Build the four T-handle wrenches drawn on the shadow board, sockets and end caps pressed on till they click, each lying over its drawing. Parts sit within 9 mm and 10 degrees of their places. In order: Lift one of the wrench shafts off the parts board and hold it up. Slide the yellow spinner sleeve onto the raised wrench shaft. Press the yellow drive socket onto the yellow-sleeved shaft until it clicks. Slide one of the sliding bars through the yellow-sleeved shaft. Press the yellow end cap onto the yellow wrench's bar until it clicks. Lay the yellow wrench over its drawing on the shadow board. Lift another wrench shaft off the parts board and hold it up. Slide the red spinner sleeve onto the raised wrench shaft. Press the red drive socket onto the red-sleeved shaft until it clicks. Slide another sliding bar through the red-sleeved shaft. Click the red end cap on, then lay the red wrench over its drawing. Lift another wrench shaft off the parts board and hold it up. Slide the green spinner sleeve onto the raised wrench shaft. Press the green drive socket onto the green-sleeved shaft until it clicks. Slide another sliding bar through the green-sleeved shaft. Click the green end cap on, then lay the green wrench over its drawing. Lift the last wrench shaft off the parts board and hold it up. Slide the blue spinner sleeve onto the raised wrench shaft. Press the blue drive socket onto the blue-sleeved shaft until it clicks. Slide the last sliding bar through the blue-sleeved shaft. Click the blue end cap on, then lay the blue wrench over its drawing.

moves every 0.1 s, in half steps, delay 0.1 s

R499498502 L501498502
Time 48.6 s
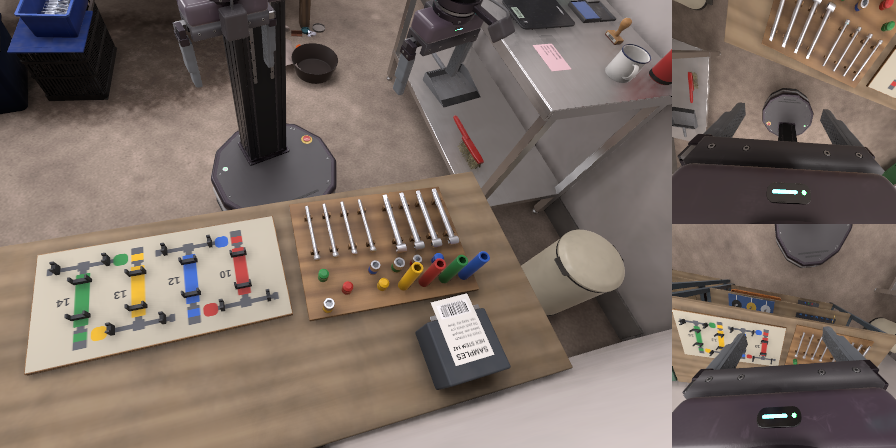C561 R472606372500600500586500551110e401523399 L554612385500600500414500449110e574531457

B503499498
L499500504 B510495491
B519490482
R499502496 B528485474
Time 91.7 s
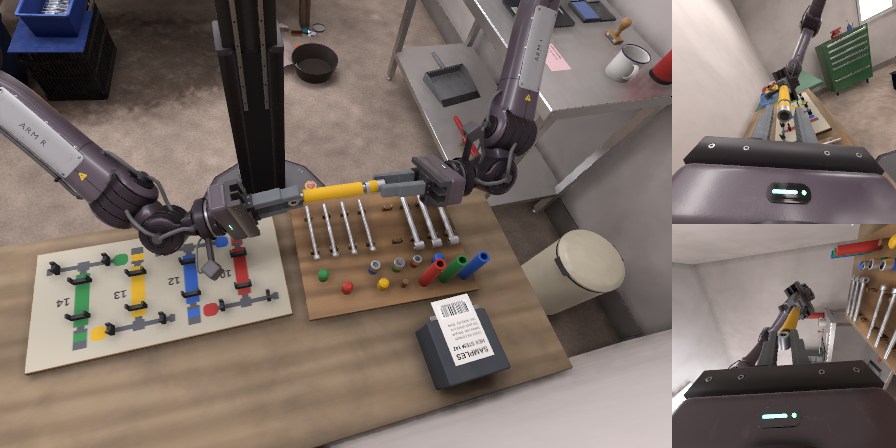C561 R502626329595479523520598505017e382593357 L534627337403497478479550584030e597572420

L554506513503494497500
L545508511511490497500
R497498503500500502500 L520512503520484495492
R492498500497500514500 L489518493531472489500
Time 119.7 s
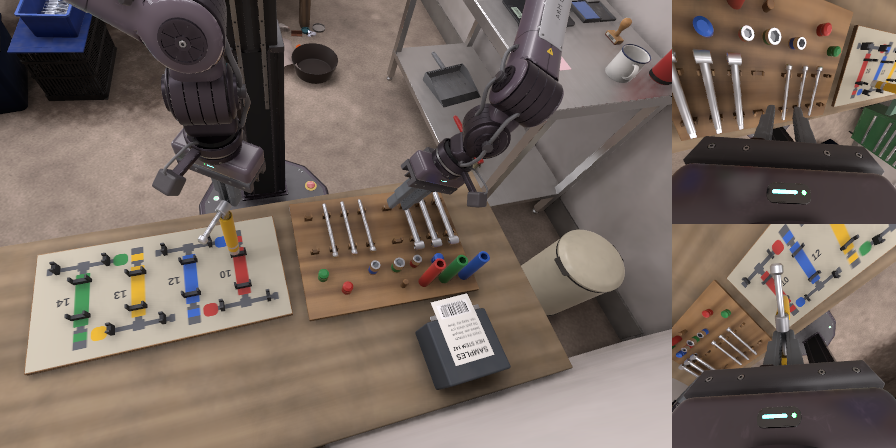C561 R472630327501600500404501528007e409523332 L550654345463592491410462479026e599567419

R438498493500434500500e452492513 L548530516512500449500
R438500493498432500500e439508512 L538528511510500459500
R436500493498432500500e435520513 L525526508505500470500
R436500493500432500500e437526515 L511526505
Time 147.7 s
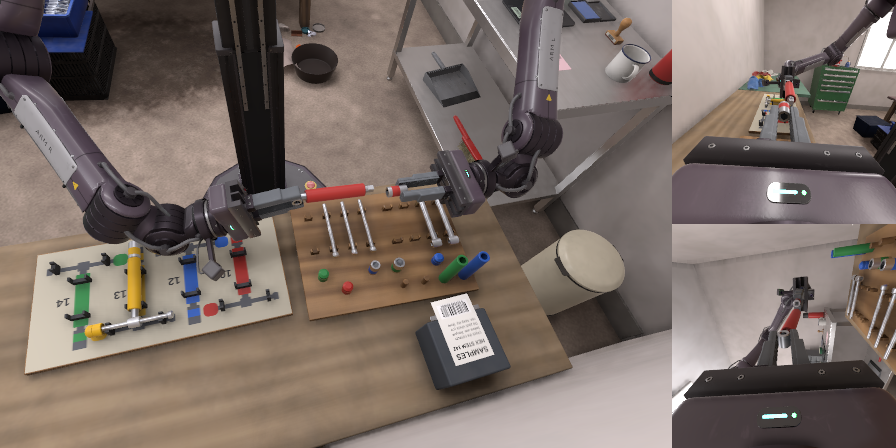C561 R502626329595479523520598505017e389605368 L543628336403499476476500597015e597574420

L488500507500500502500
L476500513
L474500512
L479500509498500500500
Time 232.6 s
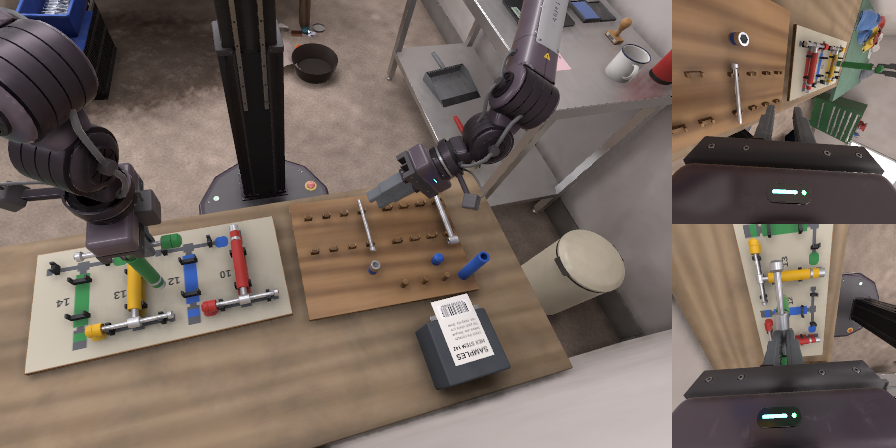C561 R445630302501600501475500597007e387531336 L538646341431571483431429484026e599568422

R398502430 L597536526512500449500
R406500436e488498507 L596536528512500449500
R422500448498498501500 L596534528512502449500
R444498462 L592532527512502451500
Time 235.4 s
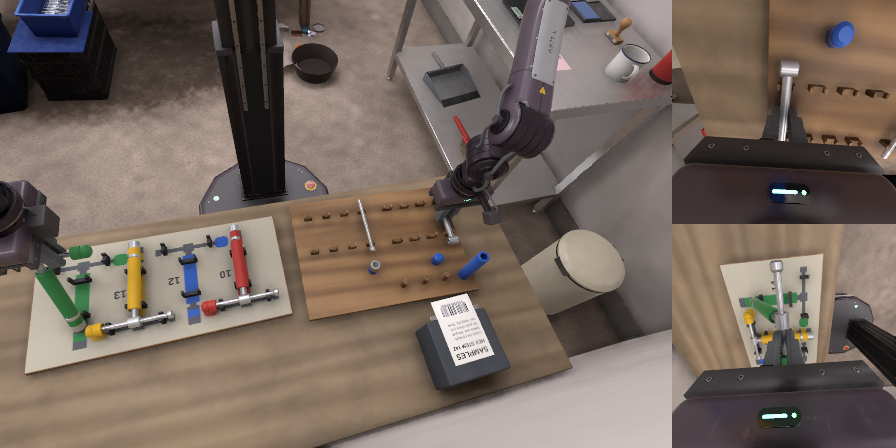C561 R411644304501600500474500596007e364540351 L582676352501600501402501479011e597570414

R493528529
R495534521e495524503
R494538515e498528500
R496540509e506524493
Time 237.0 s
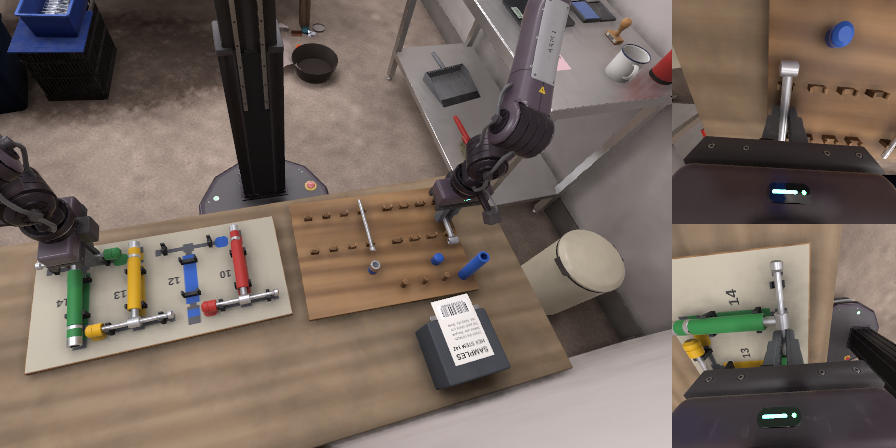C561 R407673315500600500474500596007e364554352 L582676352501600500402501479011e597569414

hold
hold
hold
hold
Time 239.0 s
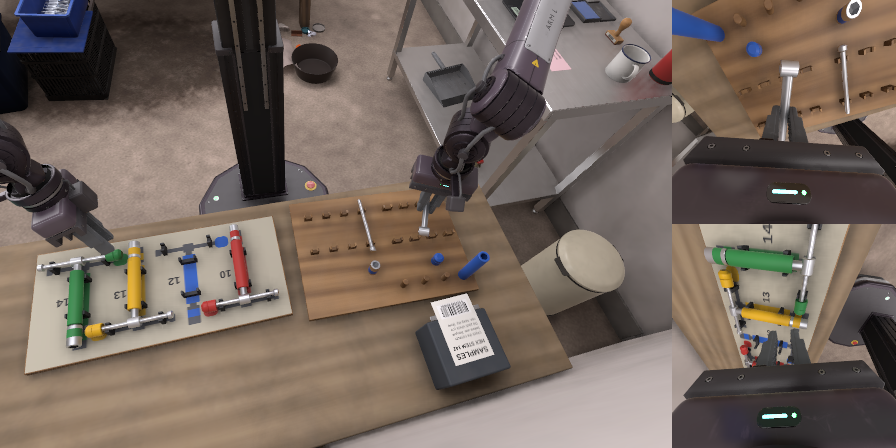C561 R423654316533593485459529586019e353550367 L564658346501600500403501525011e597566409

R579466507471468452500 L431456481500550500500e484470440
R577464506471468452500 L432456481500550500500e480462438
R578464509471470452500 L432456481500550500500e476456437
R576464510473470452500 L432458483502550500500e472456438
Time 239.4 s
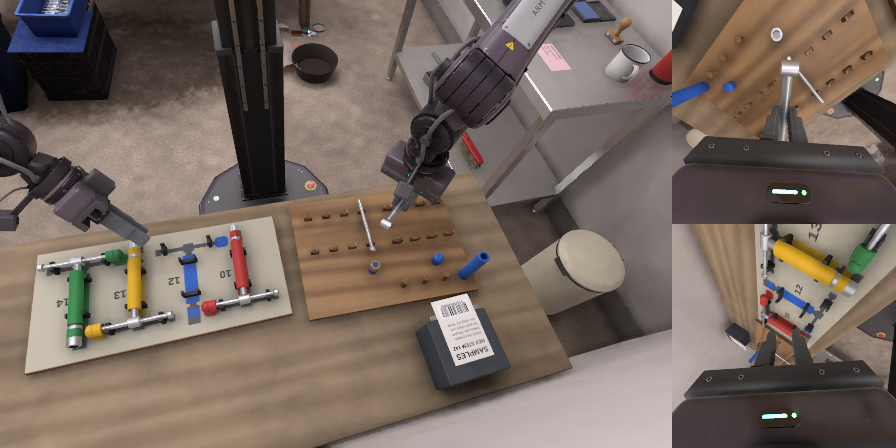C561 R440646316568571480456561566030e350550373 L548649342501600500420501560011e594559397

R575462512473468452500 L430458483500550500500e464454436
R573462514471468452500 L431456481500550500500e463448442
R571462513471470452500e536534445 L432456481500550500500e457442440
R570462515473470452500 L434458484500548500500e453440447
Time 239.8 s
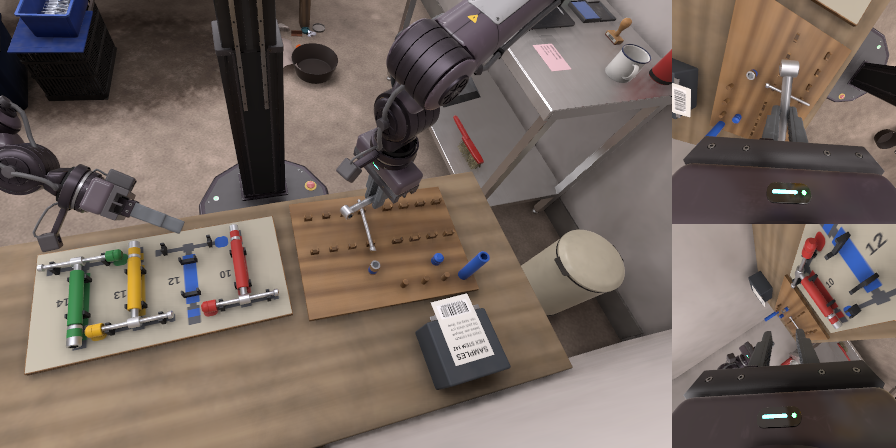C561 R457638318592537487471586541034e353555368 L533639337501600500449501586011e587549383

R570460515473468452500 L438462485500544502500e451440455
R570460517473470452500 L444468486502530500500e446442458
R568460519472470454500 L448474487500516500500e453458466
R566464518474472456500 L461482492e466482477
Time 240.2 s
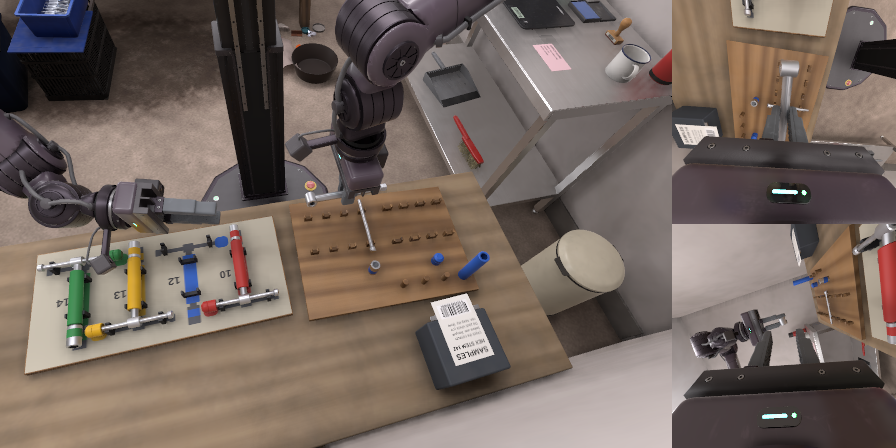C561 R472630322600501507498598518034e364565356 L519632333501600500475500597011e576535373

R566470518478476462500 L474488498
R568486519485484476500
R568498519493494488500 L498496501
R552502517
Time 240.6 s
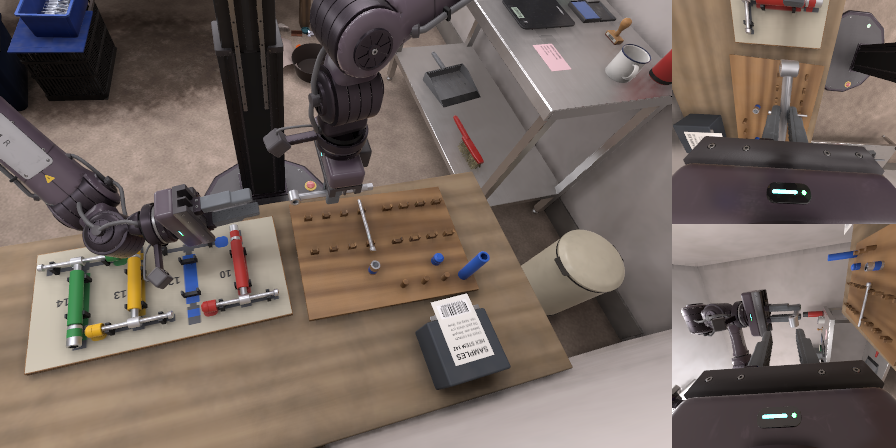C561 R486625325595479524520598505034e378579350 L514630332501600500476500597011e571533370

R532504512500500500500
R515502506
hold
hold
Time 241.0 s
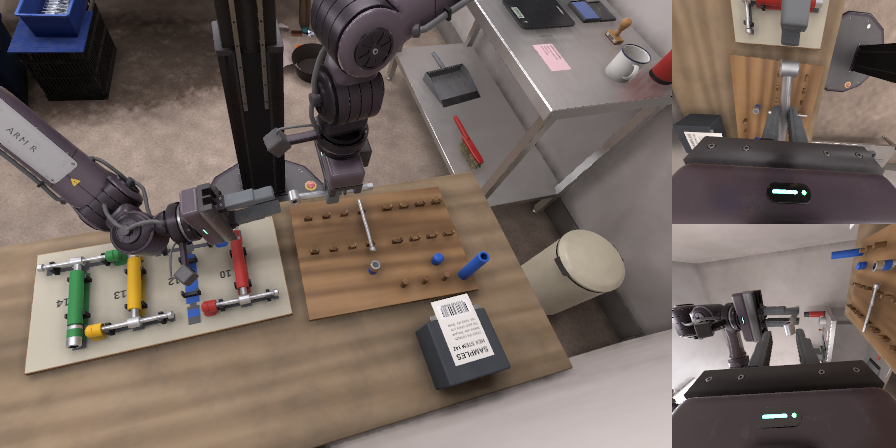C561 R493626327595478524521598505034e383582348 L514630332501600500476500597011e571533369

hold
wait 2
L503498503
R501498504
hold
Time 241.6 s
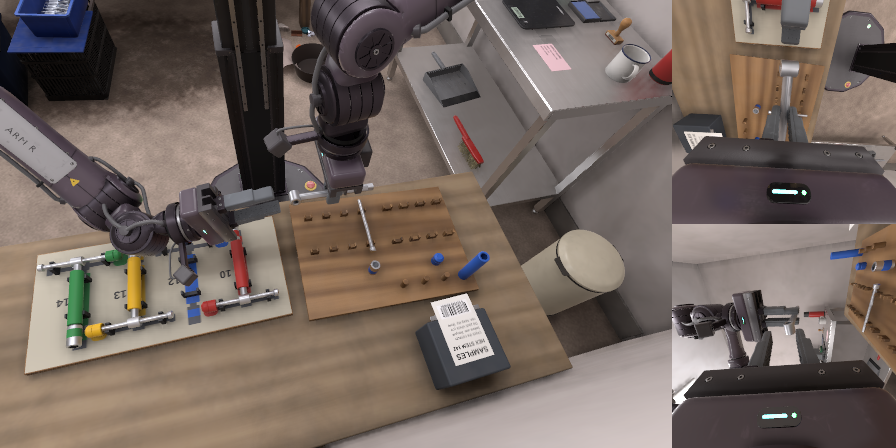C561 R493626327595479524521598505034e383582348 L514630332501600500476500597011e571533370

hold
hold
R517500506
R531500508
R535500510
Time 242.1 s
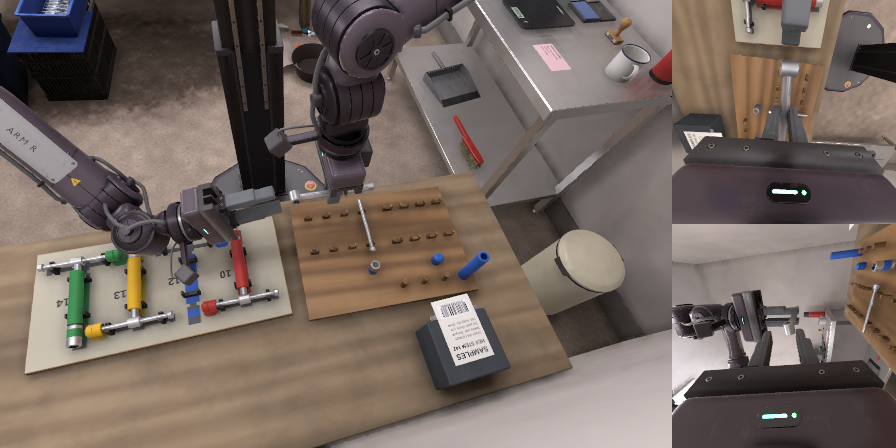C561 R494626327595479524521598505034e383583348 L514630332501600500476500597011e571533370

R531500510
R523498508
R513498505500500500466
R509498504
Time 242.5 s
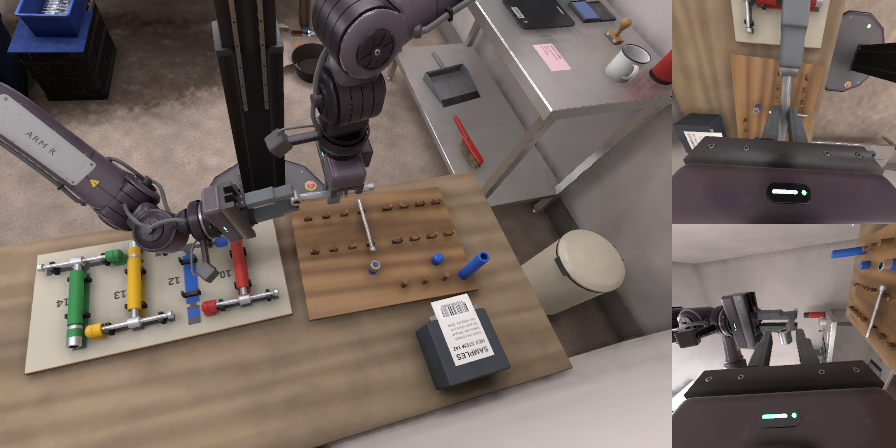C561 R500626328595479524521598505034e387584347 L514630332501600500476500597011e571533370

R507500504
hold
hold
R499498504
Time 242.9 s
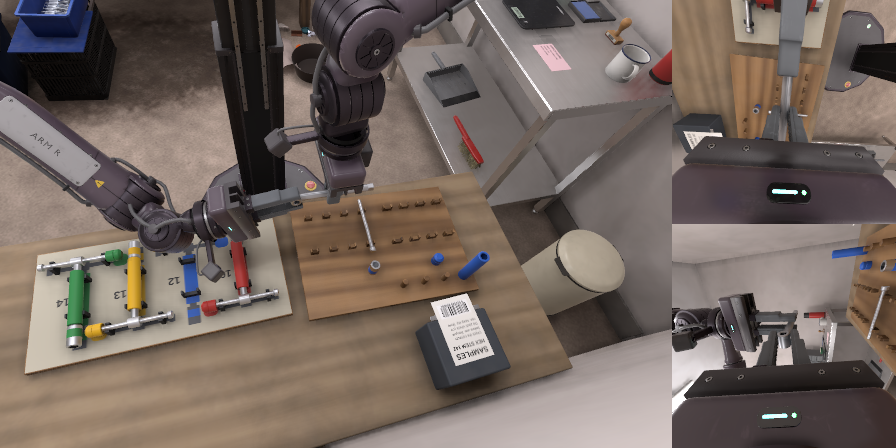C561 R502627329595478524521598505017e388584346 L514630332501600500476500597012e571533370

hold
hold
hold
L501498502502500500512
hold
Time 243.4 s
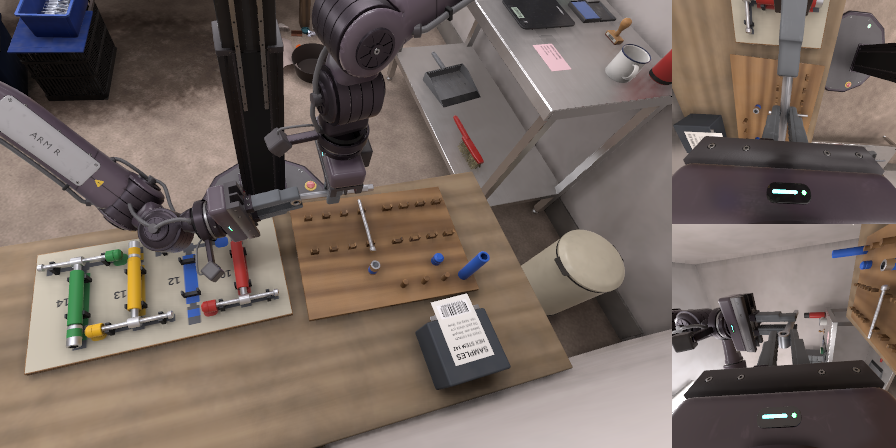C561 R502626329595478524521598506017e388584346 L514630332500600500476500597011e571533370

hold
hold
hold
hold
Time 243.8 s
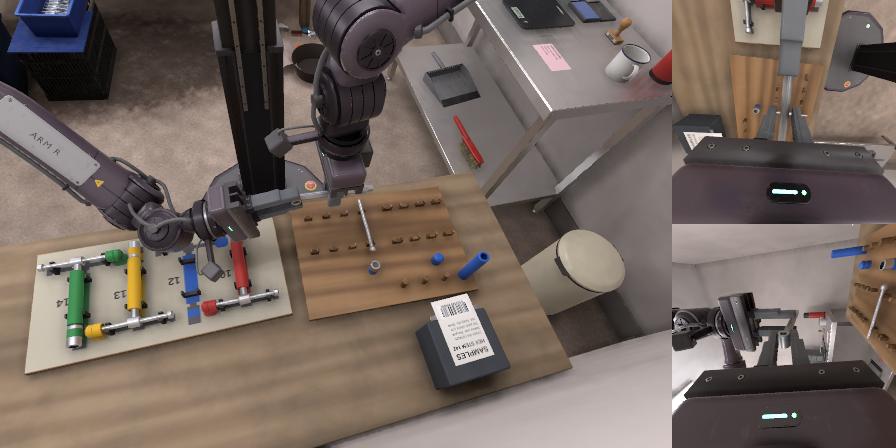C561 R502627329595479524521598505017e388584346 L514630332500600500476500597023e571533370

L505490503
L517472506e511476513
L540464506e521460526
L569470503e532466537
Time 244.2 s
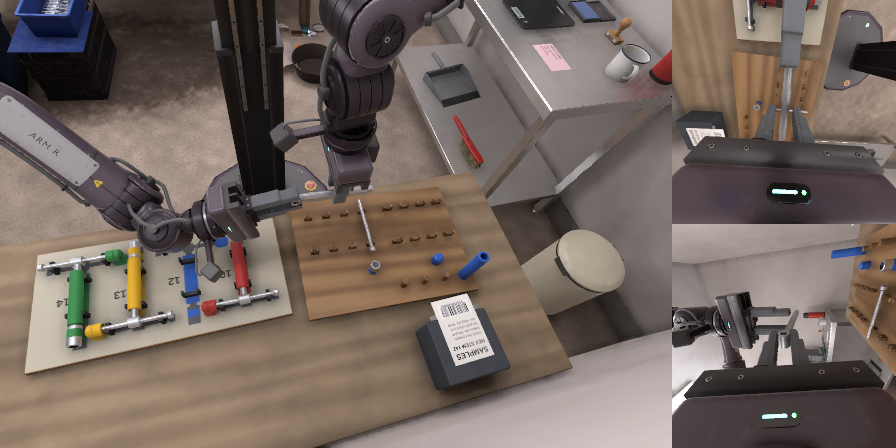C561 R502627329595479524521598505017e388584346 L516627332500600500476500597023e572530371

L595480500500500500512e548482549
L612488498e553496554
L618494496e548498555
L618494496
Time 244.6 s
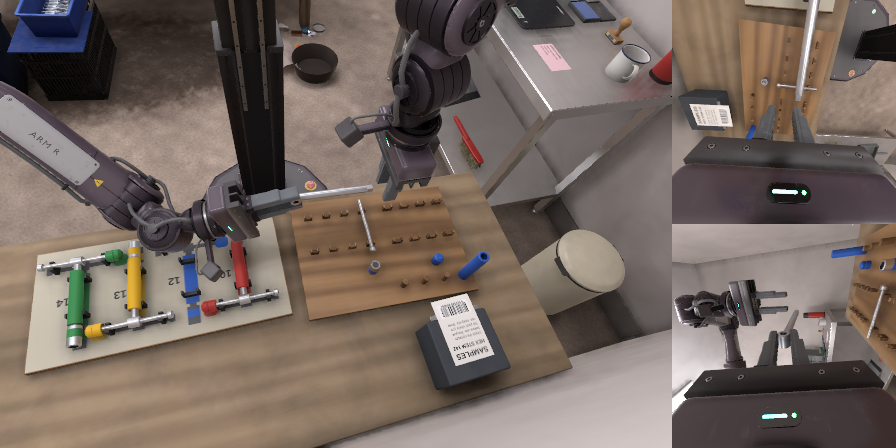C561 R502627329595479524521598505017e388584346 L535622332500600500476500597023e582525382

L618492496
L616492495
L616494495
L614496495e513504522
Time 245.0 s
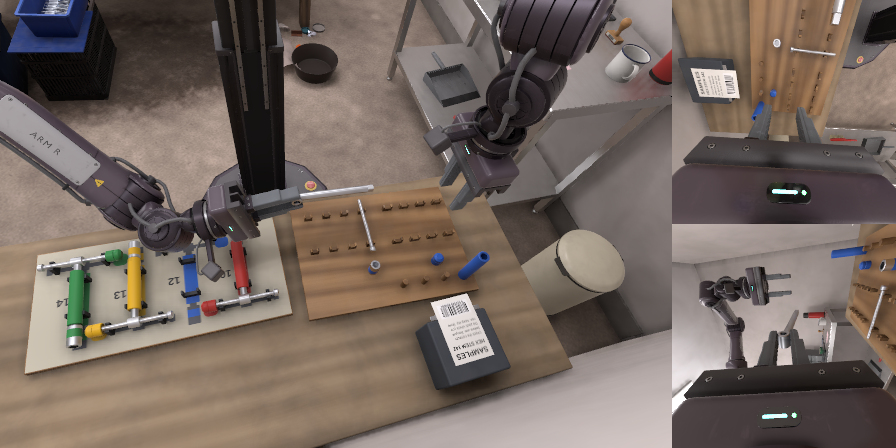C561 R502627329595479524520598505017e388584346 L565621330500600500476500597035e591526394

L601512490e505506505
L579536480
L552562474e490538465
L525582465e483554451
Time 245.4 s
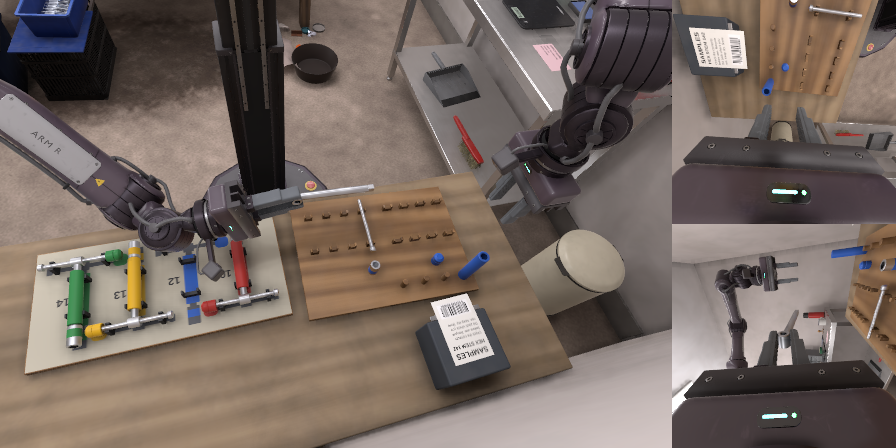C561 R502627329595479524520598505017e388584346 L586627327500600500476499597035e593528396

L510584467e479562450
L502572474e479554458
L500552482
L499532487
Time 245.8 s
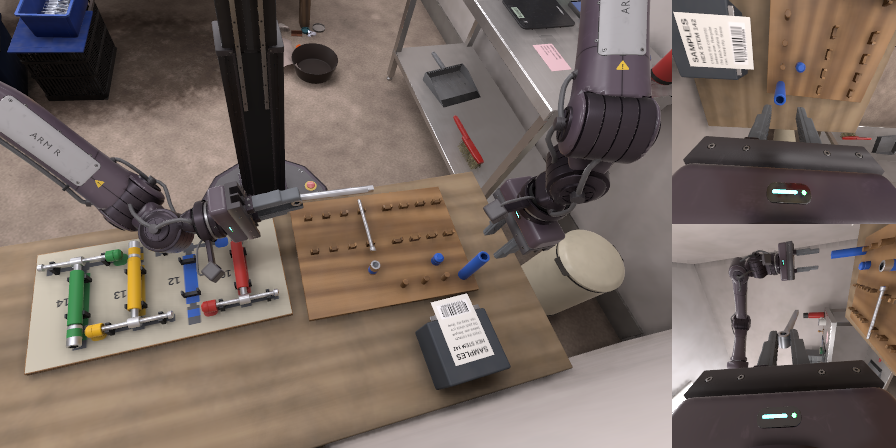C561 R502627329595479524520598505017e388584346 L589643320500600501476499597035e590540388

L499518494
L498506500
hold
hold
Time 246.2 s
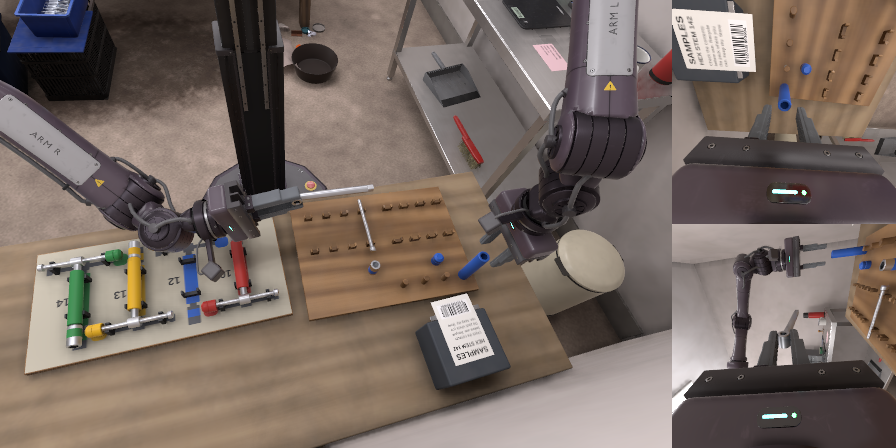C561 R502627329595479524520598505017e388584346 L589648318500600501476500597035e588543385

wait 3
L495496503
hold
hold
L498498501
hold
L498502501
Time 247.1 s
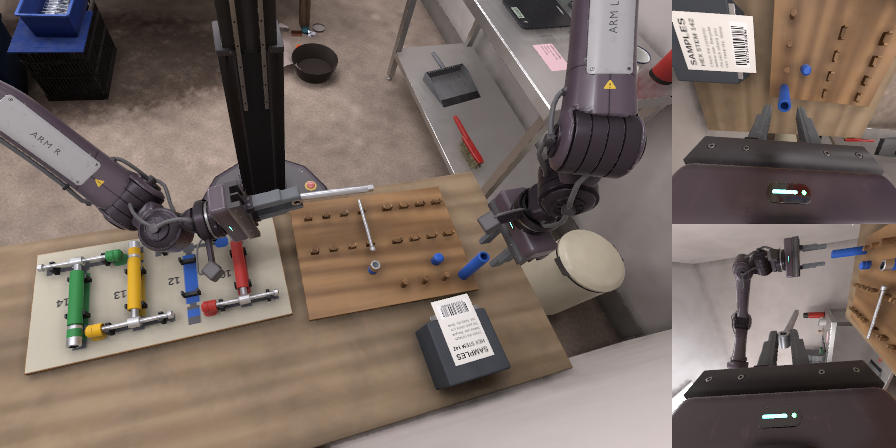C561 R502627329595479524520598505017e388584346 L589647318500600500476500597035e588543385

L497516503
L497532503
L499536504
L500532502
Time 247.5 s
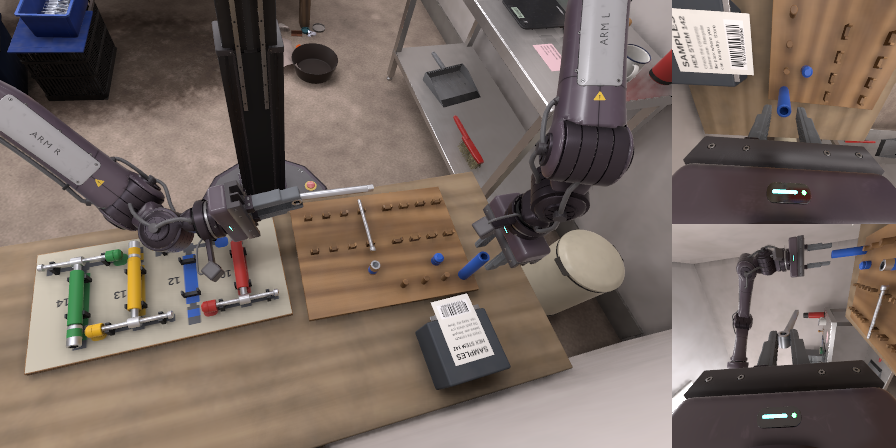C561 R502627329595479524520598505017e388584346 L589653318500600500476500597035e587545384

L497524503
L497516503500500500465
L497508503
L500504502
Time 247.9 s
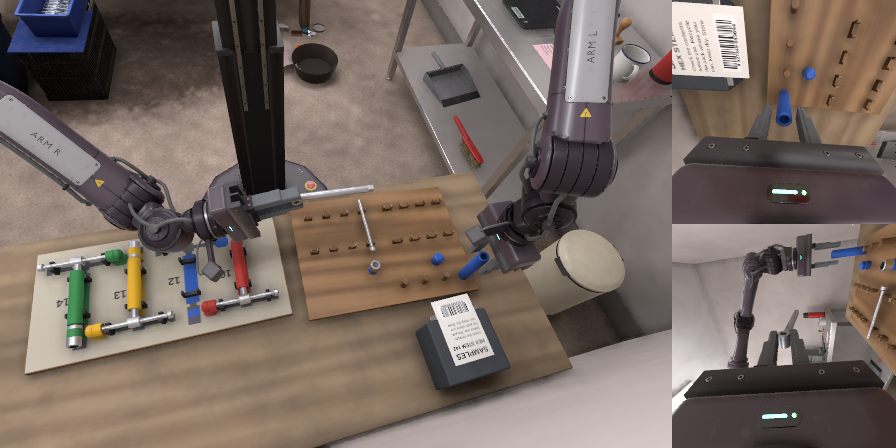C561 R502627329595479524520598505017e388584346 L589658318500600501476499597035e586549383

hold
hold
hold
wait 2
L497476503
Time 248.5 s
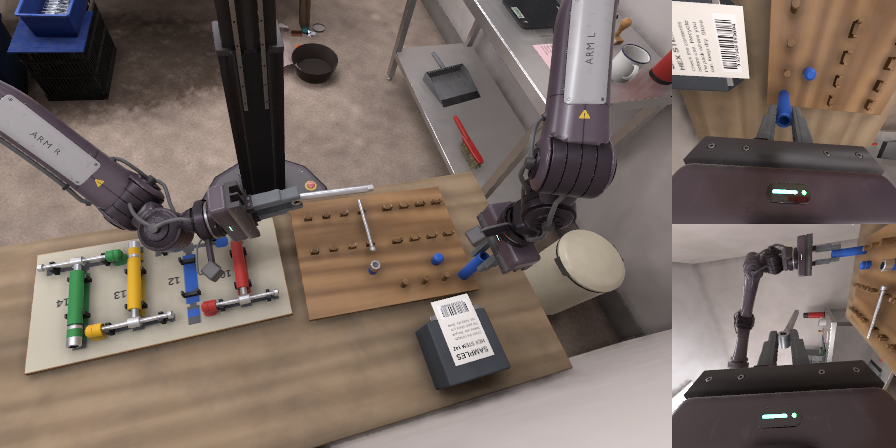C561 R502627329595479524521598505017e388584346 L589658318500600501476499597021e586549382

L497454503498500501500
L495442505496500507500
L486442513496500516500
L472456522492500531500
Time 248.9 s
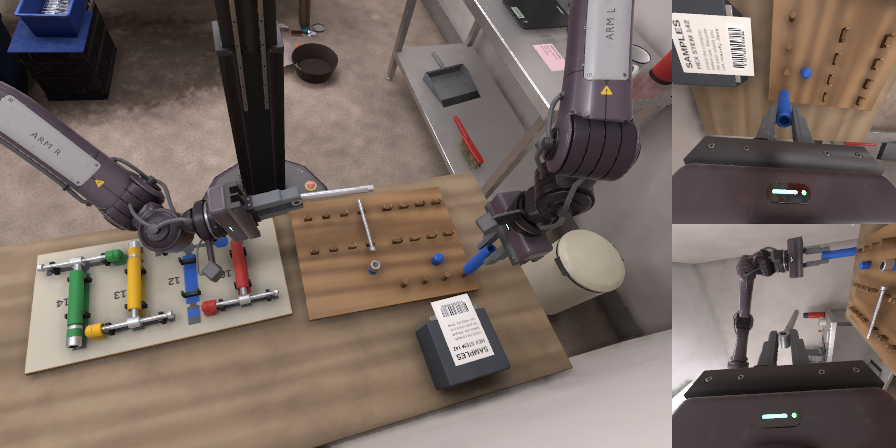C561 R502627329595479524521598505017e388584346 L588650318498600499476500597021e589545386

L460474529488500549500e532502553
Re507504498 L453480534488500559500e531514557
L450478535484500564500e527524560
L450476537484500564500e521528557
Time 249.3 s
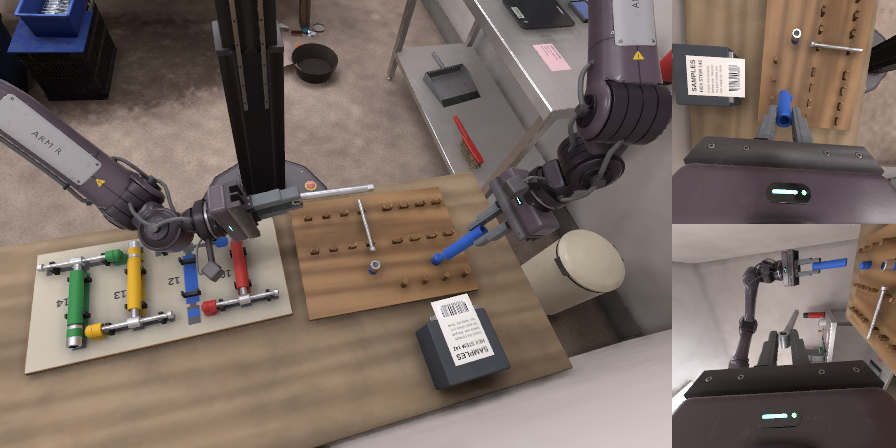C561 R502626329595479524521598505017e388584346 L581643324466594491476500597021e596544398

L450468535484500564500
L450468537484500566500
L452468538484500566500
L454468538484500564500
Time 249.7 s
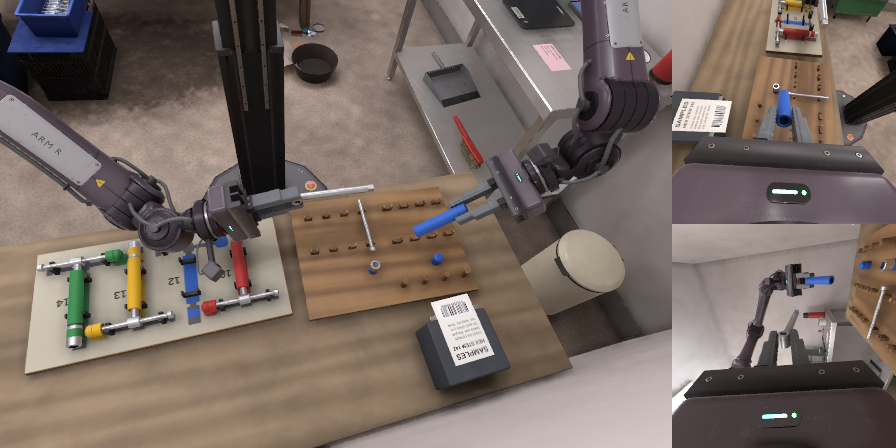C561 R502627329595479524520598505017e388584346 L569636332422560481476500597021e600551411

L458468539484500564500
L462470536486500558500
L468472531488500551500
L466478523491500539500
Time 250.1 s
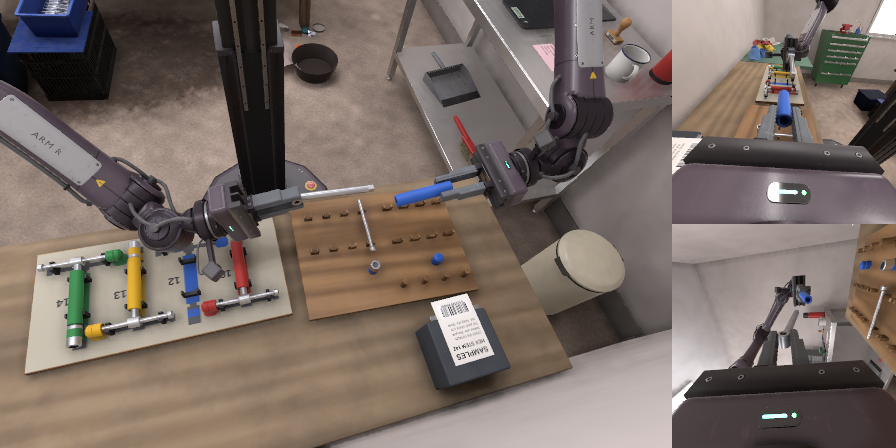C561 R502627329595479524520598505017e388584346 L561630339405522477476500597021e601560419

L464486514494500525500
L466492504497500512500
L472496497499498504500
L482498498
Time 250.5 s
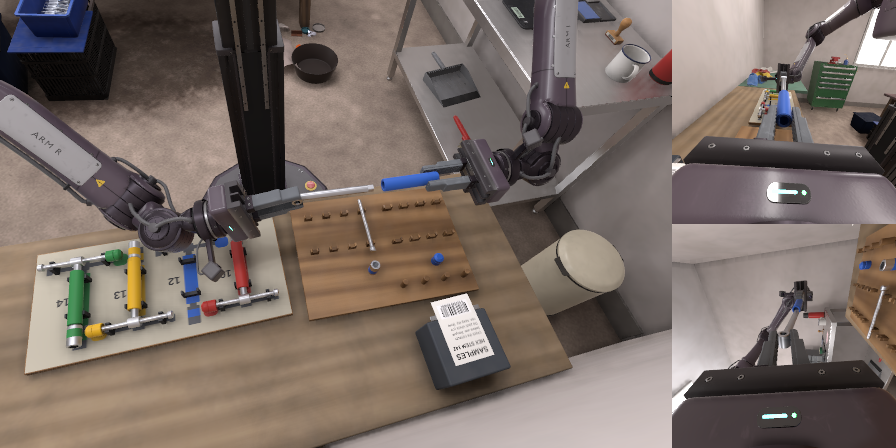C561 R502627329595479524520598505017e388584346 L554627342403501476476500597021e599568423

L494500501500500500500
hold
hold
hold
hold
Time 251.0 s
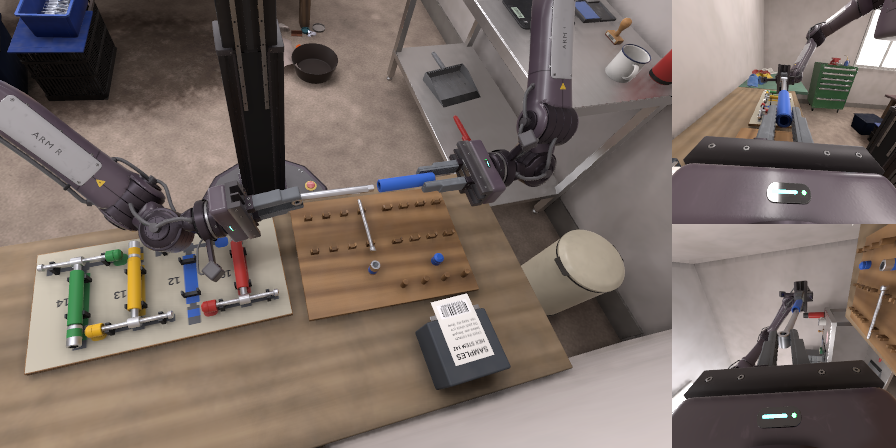C561 R502627329595479524520598505017e388584346 L553627342403500476476500597021e599569423

hold
L496498501
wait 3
L487502501
L475506500500500502500
L470504497
